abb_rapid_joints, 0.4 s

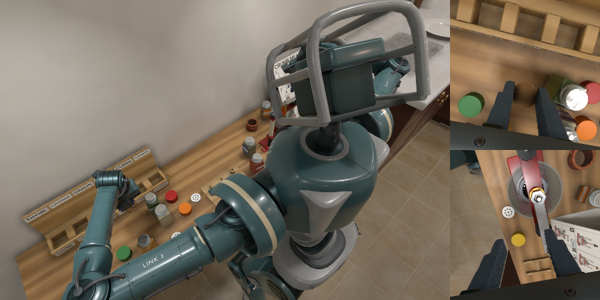R joints 89 81 -70 123 -80 106 -47, 341 -351 274, 0 0 -100, 100 -1 0, 48. L joints 78 82 -87 113 -103 71 33, 430 403 140, 26 1 -97, 2 -100 -1, 27. Torso joints 417. Base. Camera -130 390 905, 52 -39 -76, -64 -77 -4
T_ROB_R: MoveAbsJ [88.9,81.1,-70.3,122.6,-79.8,105.6,-46.6], vmax, fine, tool0;
T_ROB_R: g_MoveTo 48.3;
T_ROB_L: MoveAbsJ [78.1,82.3,-86.6,112.5,-103.2,70.5,33.4], vmax, fine, tool0;
T_ROB_L: g_MoveTo 26.9;
Set_torso [416.9];
Set_base [0.0,0.0,0.0];

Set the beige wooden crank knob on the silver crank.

T_ROB_R: MoveAbsJ [89.0,81.1,-70.2,122.5,-79.7,105.8,-46.6], vmax, fine, tool0;
T_ROB_L: MoveAbsJ [84.9,72.6,-86.3,122.5,-103.7,80.9,51.2], vmax, fine, tool0;
T_ROB_L: g_MoveTo 18.9;
Set_torso [414.9];
Set_base [0.0,-0.2,0.0];
